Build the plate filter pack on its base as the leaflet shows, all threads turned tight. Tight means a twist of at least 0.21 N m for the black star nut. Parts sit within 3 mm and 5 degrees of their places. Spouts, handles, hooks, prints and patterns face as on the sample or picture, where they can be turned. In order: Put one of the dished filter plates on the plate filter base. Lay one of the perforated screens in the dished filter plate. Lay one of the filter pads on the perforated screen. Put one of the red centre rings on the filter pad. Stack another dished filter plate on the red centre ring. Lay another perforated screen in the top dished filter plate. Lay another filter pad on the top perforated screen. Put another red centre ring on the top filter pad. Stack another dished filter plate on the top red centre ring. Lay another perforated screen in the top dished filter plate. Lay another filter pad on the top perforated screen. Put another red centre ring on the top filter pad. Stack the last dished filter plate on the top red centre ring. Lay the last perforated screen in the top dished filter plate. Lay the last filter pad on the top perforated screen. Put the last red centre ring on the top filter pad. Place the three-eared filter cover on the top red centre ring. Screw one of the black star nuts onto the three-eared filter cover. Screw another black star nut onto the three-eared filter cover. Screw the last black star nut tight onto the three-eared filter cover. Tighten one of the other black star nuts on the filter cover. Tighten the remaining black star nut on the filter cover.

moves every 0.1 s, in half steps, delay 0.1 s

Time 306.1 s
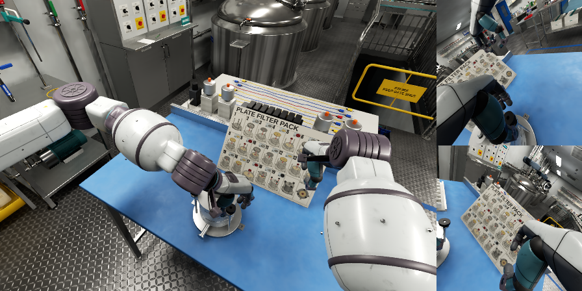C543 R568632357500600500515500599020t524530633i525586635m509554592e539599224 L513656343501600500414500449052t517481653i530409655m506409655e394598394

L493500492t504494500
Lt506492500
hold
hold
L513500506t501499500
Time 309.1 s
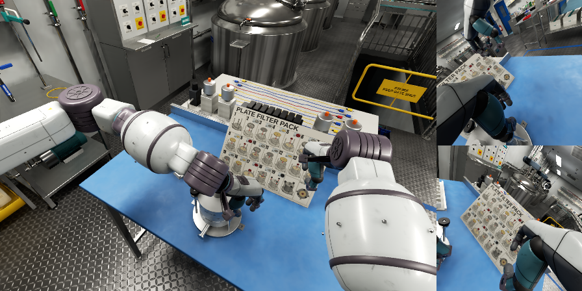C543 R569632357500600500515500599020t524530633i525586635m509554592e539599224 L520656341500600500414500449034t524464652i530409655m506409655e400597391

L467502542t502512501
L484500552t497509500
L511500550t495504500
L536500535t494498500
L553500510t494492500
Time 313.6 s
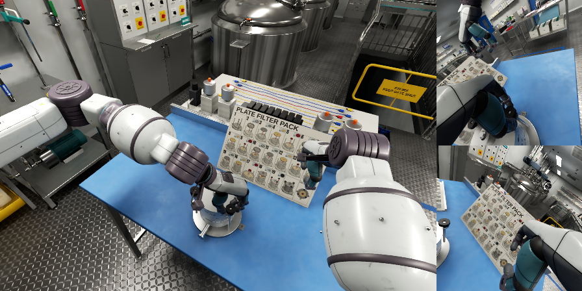C543 R568632357500600500515500599020t524530633i525586635m509554592e539599224 L511656343500600500404500474020t523463653i529418656m506426652e388598398

L501500498497542501500
L499500497497542501500
L499500497497540501500t499478493i499523493m501502499e488508507
L497500496500530500500
L497500496500522500500t499480493i499522493m501501499
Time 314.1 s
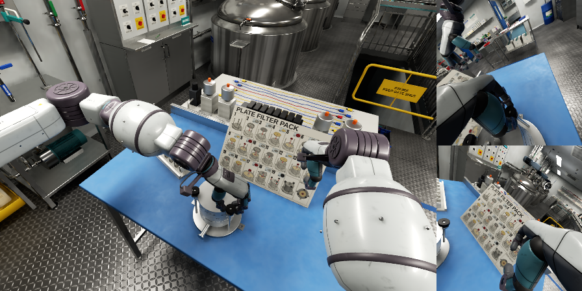C543 R569632358500600500515500599020t524530633i525586635m509554592e539599224 L511656344500600500400500507019t524462653i530418656m506427653e384600401

L497500496500516500500i500521493
L497500496499514502500t498481494
L498500495499514502500i500523493
L498500495499516502500t498480493i500524492m500502499
L496498494500516500500
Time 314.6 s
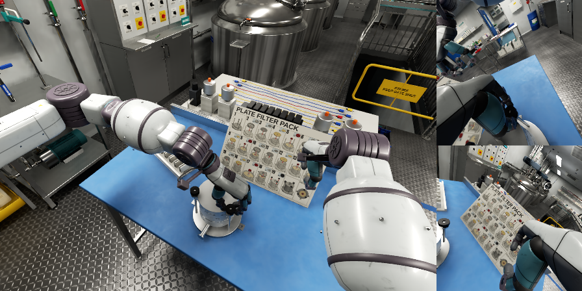C543 R569632358500600500515500599020t524530633i525586635m509554592e539599224 L511657344500600500402500520019t524462653i530417656m506427653e383602401

L496500494500516500500
L496500494499514502500
L496498494499514502500t498479493i499525492
L496498494499516502500e504500497
L495498496500516500500
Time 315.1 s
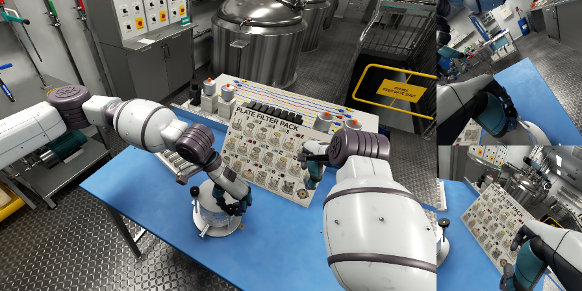C543 R569632358500600500515500599020t524530633i525586635m509554592e539599224 L511657344501600500405501531019t523462652i531417656m506427652e383604401

L495498496500516500500
L495500493499516502500
L495500493499516502500
L495498493501516503500
L494498495501516503500
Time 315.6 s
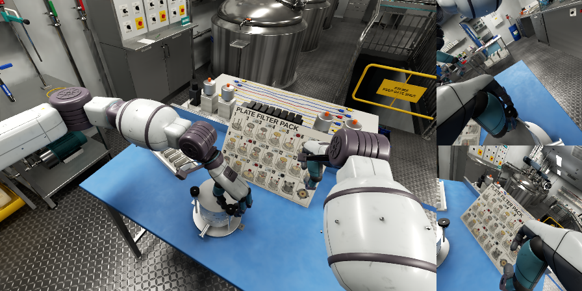C543 R569632358500600500515500599020t524530633i525586635m509554592e539599224 L512657344501600499409501542019t523461652i530417656m506427652e384605401

L495498493499516502500
L498498499500500500500
hold
hold
hold
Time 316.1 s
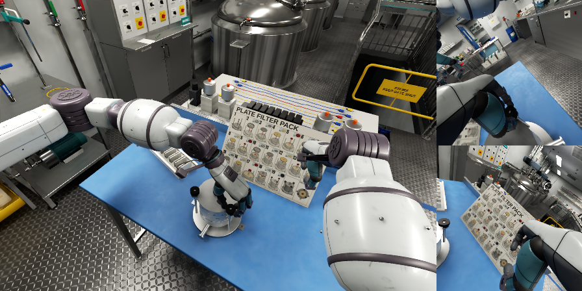C543 R568632357500600500515500599020t524530633i525586635m509554592e539599224 L512656344501600500411501545019t523462652i531417656m506427653e384606400

hold
L496498498500508500500t498479493
L496498498500518500500
L498498499500528500500
L499498497501536503500
